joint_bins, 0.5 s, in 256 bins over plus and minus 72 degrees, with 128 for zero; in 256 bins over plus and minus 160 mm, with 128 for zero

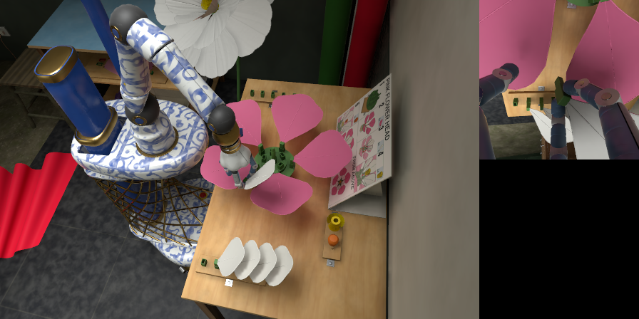R joints -10 9 -36 121 6 41 -4, 428 -162 992, 16 -10 -98, 89 -42 19, 44, tips 0 -60 146, 13 7 148, -14 7 147. Torso joints 524. Base. Camera 635 -702 1933, -21 53 -82, 97 21 -11

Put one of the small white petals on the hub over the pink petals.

105 141 135 121 125 124 178 53 128 128 128 128 128 128 128 128 128 128 128 128 128
